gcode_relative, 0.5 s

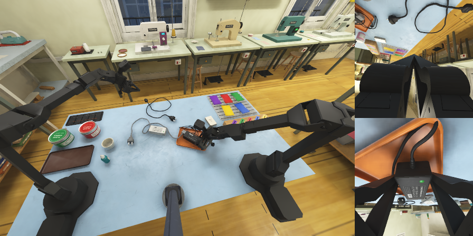R 269 -171 28, 32 41 -85, -77 63 2, 48. L 515 152 255, 32 -67 -67, 88 46 -4, 0. Camera -83 -9 665, 65 -7 -76, -11 -99 0

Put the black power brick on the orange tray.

T1 G91 G1 X0.0 Y0.0 Z0.0 A0.0 B0.0 C0.0 S43.5
T2 G91 G1 X8.2 Y-2.1 Z-11.1 A-0.1 B0.8 C6.8 S21.7
